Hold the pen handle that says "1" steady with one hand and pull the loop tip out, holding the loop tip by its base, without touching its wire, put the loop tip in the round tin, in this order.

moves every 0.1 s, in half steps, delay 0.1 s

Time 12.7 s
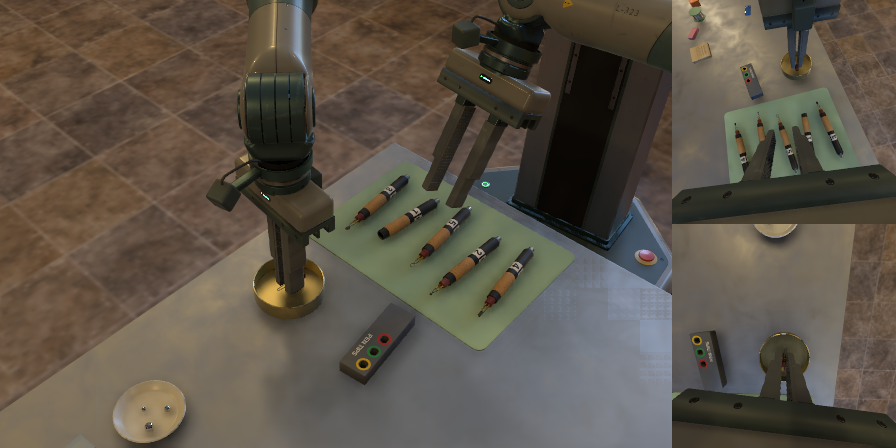C543 R487684413500600500437500577009e493612498 L535666434464588470436500577032e626597402

hold
hold
hold
R501496504500500500521
hold
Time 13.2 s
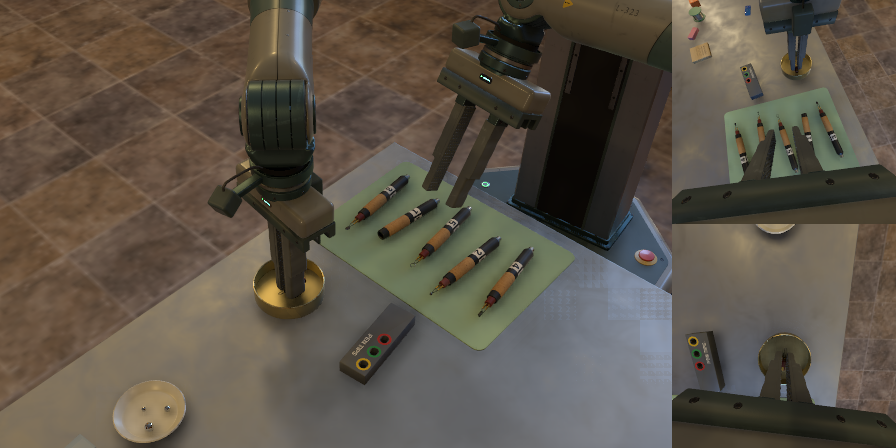C543 R487685413500600500437500577009e493613498 L535666434464588470436500577032e626597402

hold
hold
hold
R500490502
R500480502
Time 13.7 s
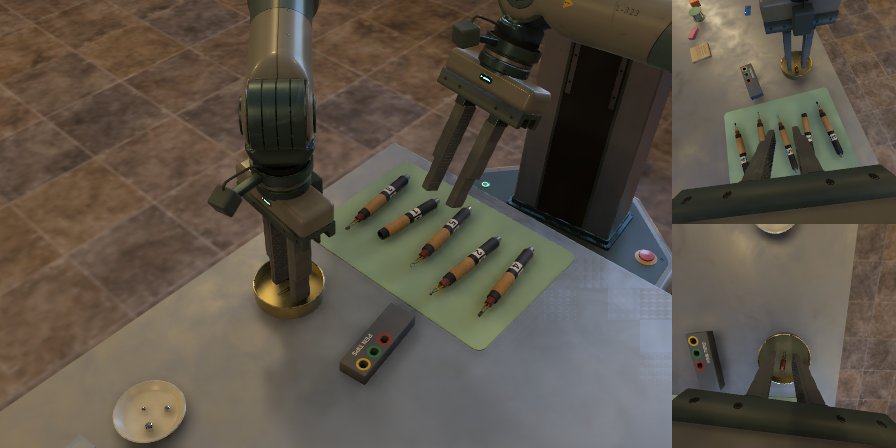C543 R487685413500600500437500577030e493613498 L535666434464588470436500577032e626597402

R502464502
R502450502
R501436504
R501428504
